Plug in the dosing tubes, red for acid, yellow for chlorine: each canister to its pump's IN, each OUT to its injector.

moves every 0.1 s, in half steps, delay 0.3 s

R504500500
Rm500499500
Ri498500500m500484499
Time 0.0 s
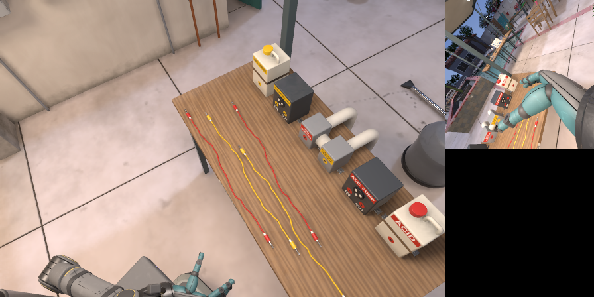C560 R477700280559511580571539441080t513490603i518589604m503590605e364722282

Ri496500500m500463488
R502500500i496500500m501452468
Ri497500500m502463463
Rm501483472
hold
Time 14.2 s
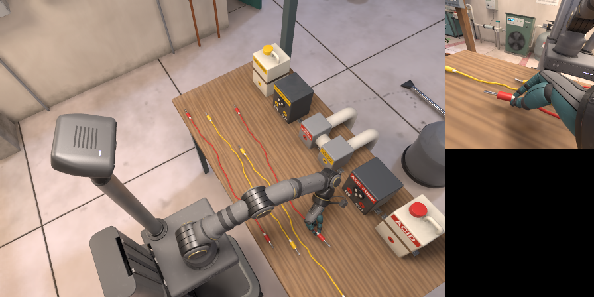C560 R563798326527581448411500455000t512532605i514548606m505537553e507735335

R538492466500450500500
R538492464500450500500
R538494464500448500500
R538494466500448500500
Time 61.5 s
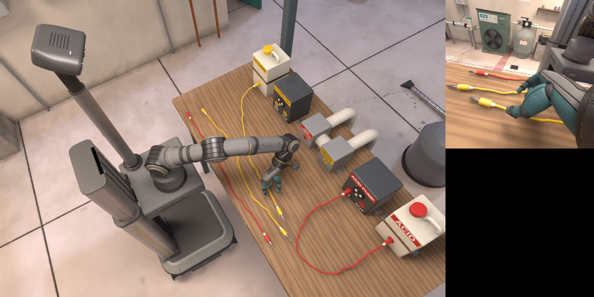C560 R523797367514581443403500476022t513515605i513563606m505536562e472731383

R511524476
R515532469
R513532469500498498500
R509522478
hold
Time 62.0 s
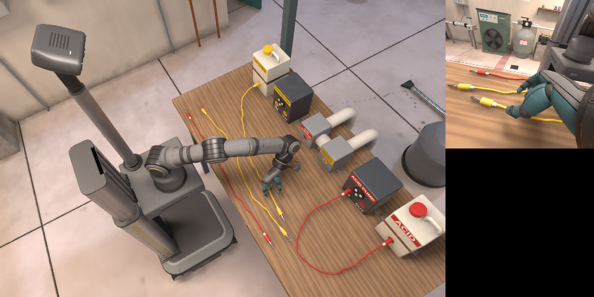C560 R524798366514581443403500476022t513515605i513563606m505536562e473732383

hold
hold
hold
hold
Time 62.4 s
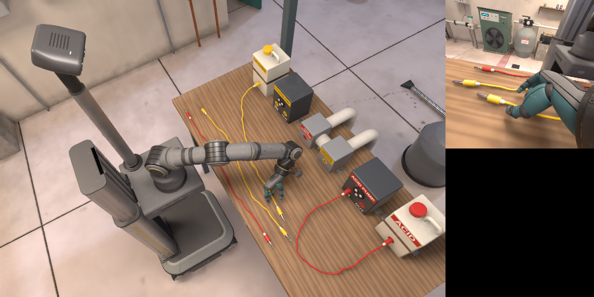C560 R526802362515581443403500475022t513515605i513563606m505536562e474735381

hold
R505510484t500505500i500494500
R511522471500502502500
R514534465t500505500i500494500
R511534469t500505500i500494500
R507526480t500505500i500494500
Rt499505500i500494500
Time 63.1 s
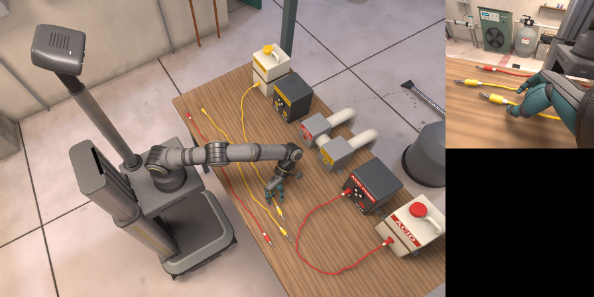C560 R526804360515581443403500475017t513518605i513560606m505536562e474736381

Rt499504500i500493500
Rt499505500i501493500
R500506500500500500500t499506499i501492499
R502506500t499506500i501491499
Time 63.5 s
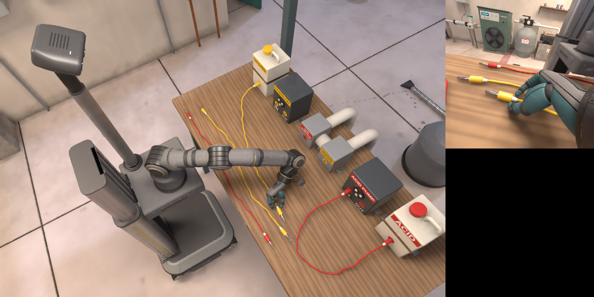C560 R528808356514581443403500476009t514523605i513554606m505536562e476740380

Rt499506499
Rt499506498i501494498
Rt499512495i502489495m500500498
Rt500517493i503484492m500500497
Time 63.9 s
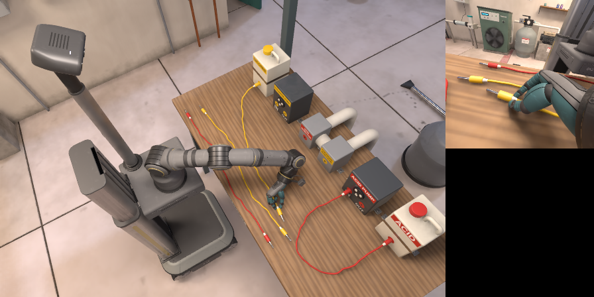C560 R528808356514581443403500476002t514527605i514547606m505536562e476740380

Rt500519493i503482492
Rt500518494m500500497
Rm500500497
hold
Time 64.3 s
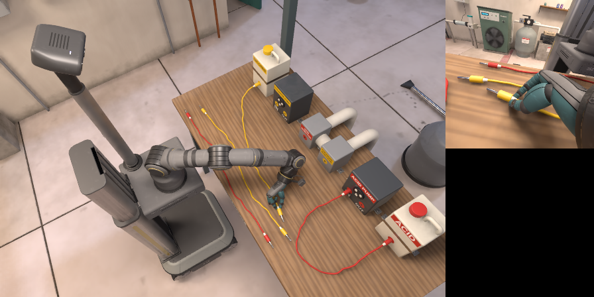C560 R528808356514581443403500476000t514529604i514545605m505536561e476741380

R500486502t500516494i502484493m500500497
R498456506500498500500t500515495i502485494
R495436526500488500500t499512496i501488495m500500498
R487432557500474500500t499508498i501492497m500500498
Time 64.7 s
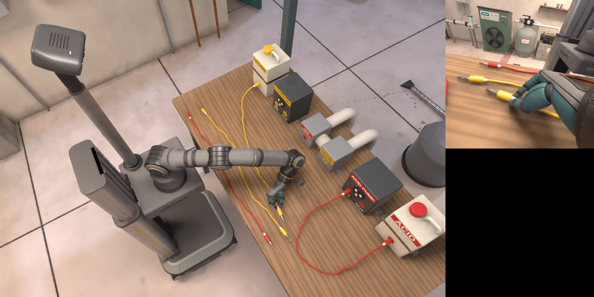C560 R528808356514581443403500476000t515529604i515544606m505536557e476740380

R482448587500460500500t499507499i501493498m500501499
R479468603500454500500t499507498
R479482609500450500500t500508498i502492497
R479490609500450500500t500510497i502489496
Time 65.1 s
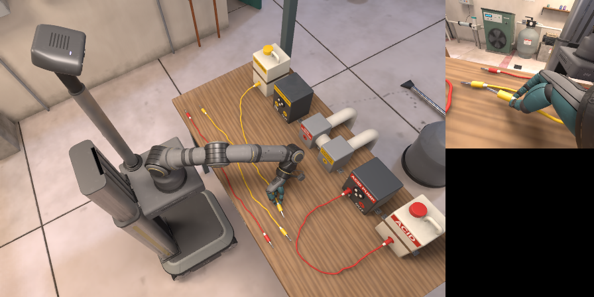C560 R527801359517581444404500471000t514529605i514545606m505536555e473734381

R479494609500450502500t500511497i502489496
R479494609500450502500t500512496i501488495m500500499
R479496609500450502500t501513496i502486495
R479494607500450500500t501514496
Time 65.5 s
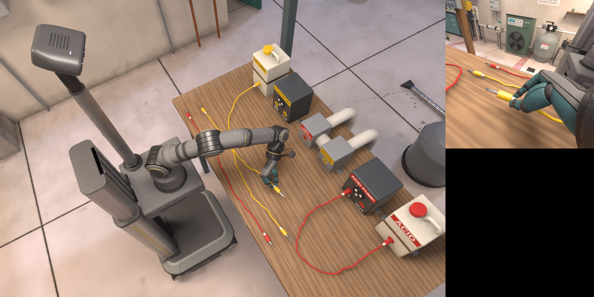C560 R524796376532581450416500446000t513528605i514545606m505537554e468723386

R479494607502452500500
R481494607502450500500
R481494609502450500500e487488529
R481494607500450500500e489492528
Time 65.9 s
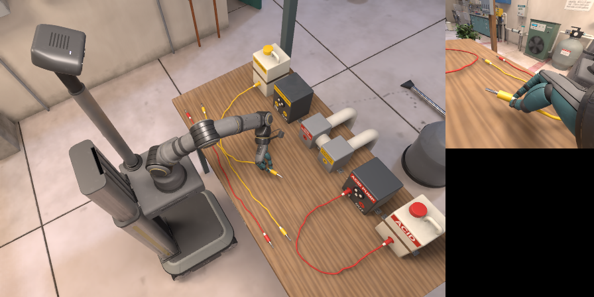C560 R521795395544581461435499424000t513529605i514545606m505537553e465719393

R481494607500450500500t500513496i502487495
R481494607500450500500t501512496i502488496m500501499
R481494607500450500500t501511497i502490497
R481494607500450500500t500508498i501492498m500500501
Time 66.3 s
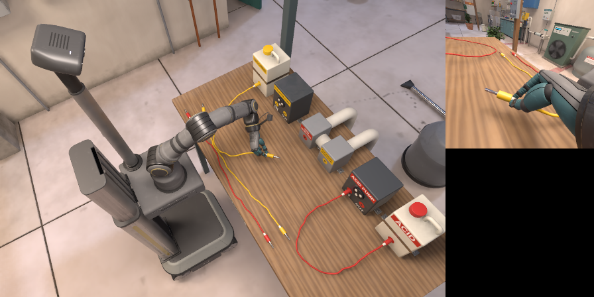C560 R519795413553581475458500409000t513529605i514545606m505537553e462716398

R483494605500450502500m500499502
R483494607502450502500m500499503
R485494607502450500500
R487494608502450500500
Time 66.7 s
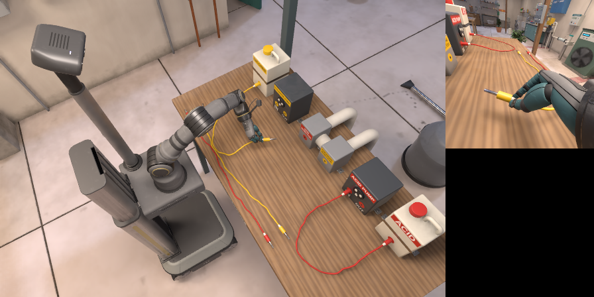C560 R516794431558581491486499401000t513528605i514545606m505538553e460715403

R499502610502452500500
R521514611500456500500
R541526600500464500500t501509497i502491497
R552532577t501510497i502489496
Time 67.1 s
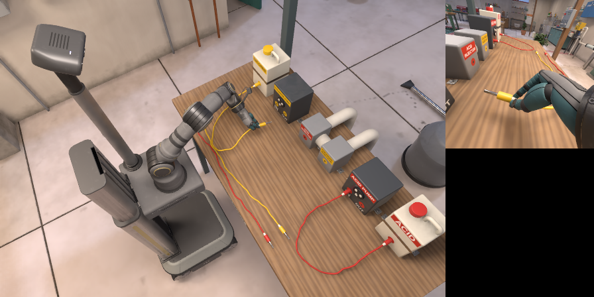C560 R513793452557581510517500401000t512529605i514545606m505537555e459716410

R548528548500488500500t501511497i502488496m500500499
R531518523t501512496i502487495
Rt501513496i502486495m500501498
Rt501510497i502490496
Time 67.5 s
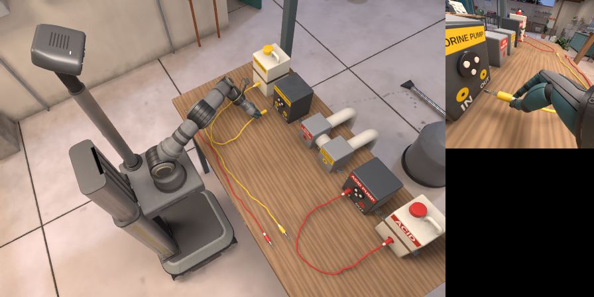C560 R518796467555581520534500406000t513529605i514545606m505537556e461722415

Rt501508498i501492497
Rm500499501
Rm500499502
Ri501493498
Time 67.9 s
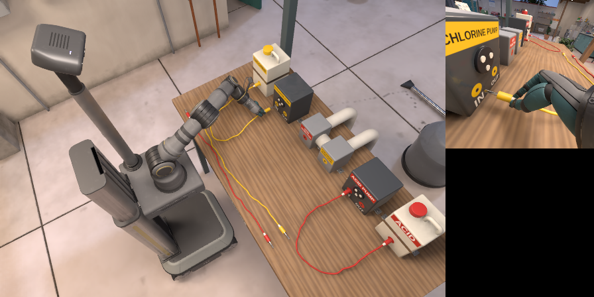C560 R521798470554581521536499407000t512528605i514544606m505538554e463726418

hold
hold
R504496504
R506496510
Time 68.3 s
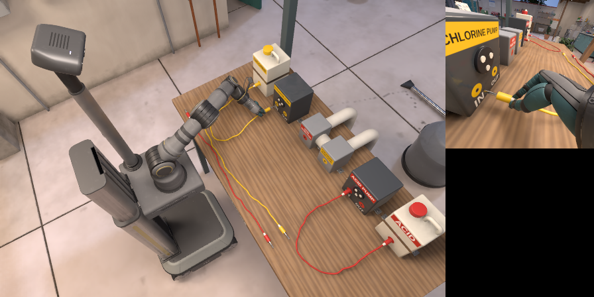C560 R521798470554581521536500407001t512527606i514543605m505537555e463726418

R509496512
R514496511
R516498507
R516498507
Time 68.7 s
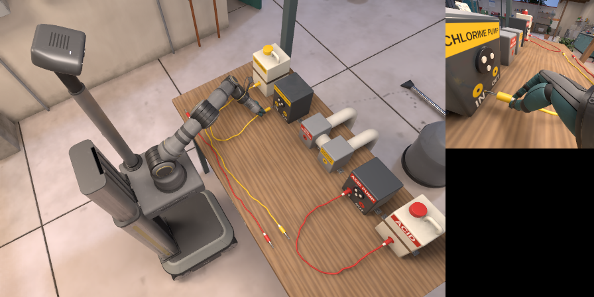C560 R522798470554581521536500407001t512527606i514544606m505537555e463726418

R512498505500500502500
R510494504500498504500
R510494504500498506500
R512496505
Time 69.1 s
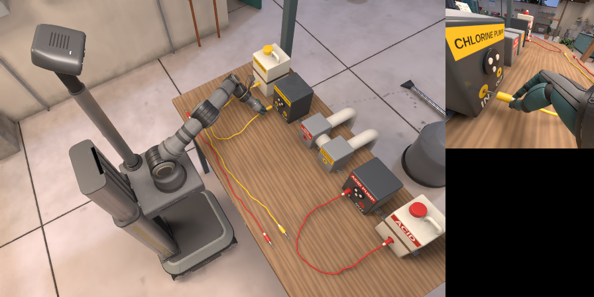C560 R524798472554581521536500407001t512527606i514544606m505537555e463728419

R514498507
R514498509
R516498511
R516500511500500500500t502511497i501491497
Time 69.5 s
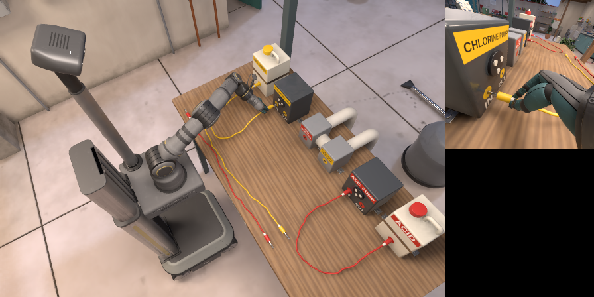C560 R525797473552583521537500407001t512527606i514544606m505537555e464729420

R516502509t503512497i502490497
Rt503513496i502489496m500500499
R506500502t503514496i502487495m500501498
Rt503515496i502486495
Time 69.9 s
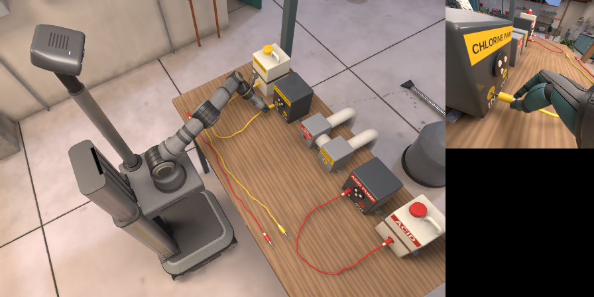C560 R527797474552583521537500407000t511528605i514544606m505537555e464730421

Rt503515495i503485494
Rm500500499
hold
hold
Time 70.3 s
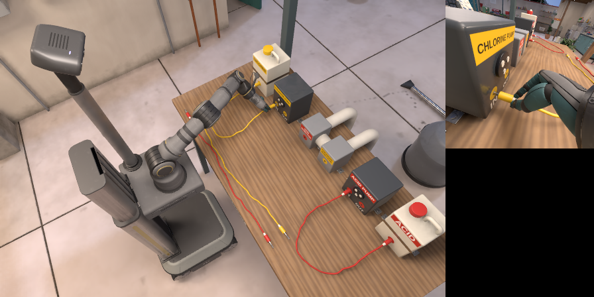C560 R528797475551583520537500407000t510529605i514545606m505538554e464731422

R506500504t504520493i504479491
R508500506t505524490i505475488
R512500509
R516500511t505524490
R519500513
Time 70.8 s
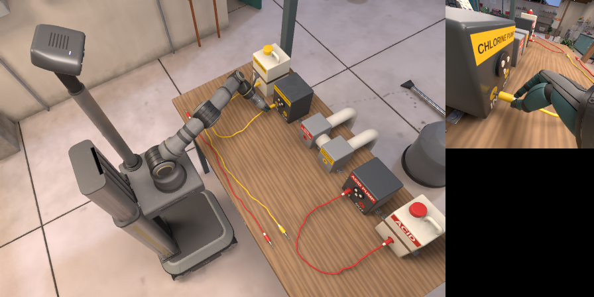C560 R528797475551583520537500407000t510530605i514545606m505538553e464731422

R523502515
R527502515
R529502517
R527502515
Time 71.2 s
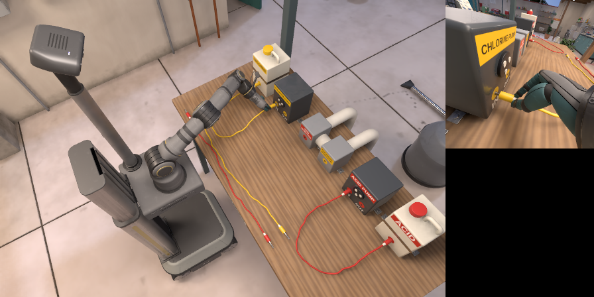C560 R528797476551584520536500407000t509531605i513546606m505538553e464733423

R521500513
R521502513
hold
R516502507
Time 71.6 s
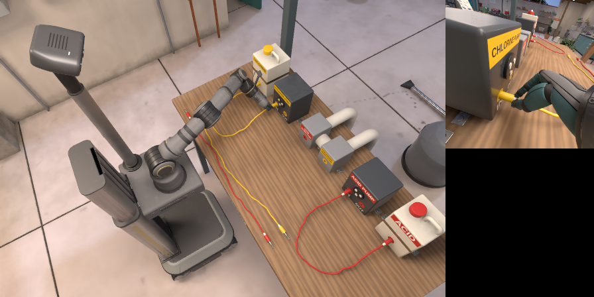C560 R531797477551584520536500407000t509531605i513546606m505538553e464735424

R510504500
R504504496
R500504492
R500502492
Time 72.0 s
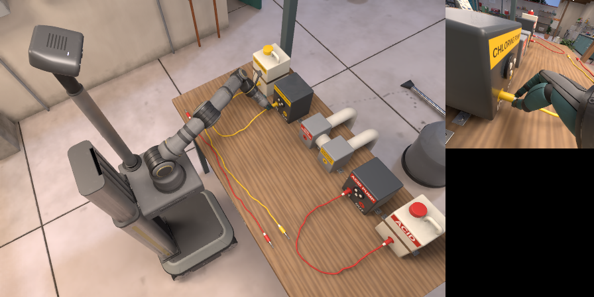C560 R530797477551584520536500407000t509532604i513546606m505538553e464735425

R500502494
hold
hold
hold
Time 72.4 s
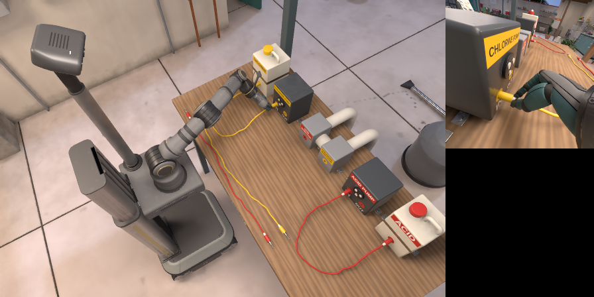C560 R530797476552583521537500407000t511530605i514545606m505538553e465733423

Rt504521492i504478490
Rt503507497i502494497m500499504
Rt502491499i499512499m500498507
Rt501486499i498518499m500500506
Rt501485500i498520499m500500505
Ri499512500m500500504
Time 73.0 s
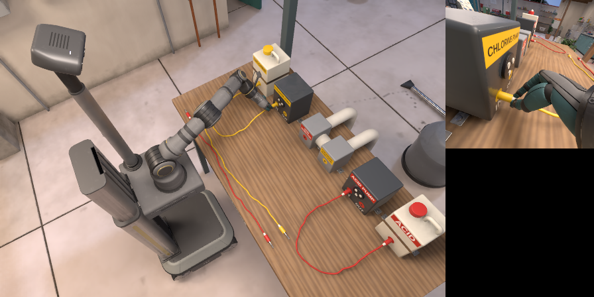C560 R530797476552583521537500407000t512529605i515545606m505537555e465733423

Rt500496500i500504500
hold
Rt500501500
Ri500499500
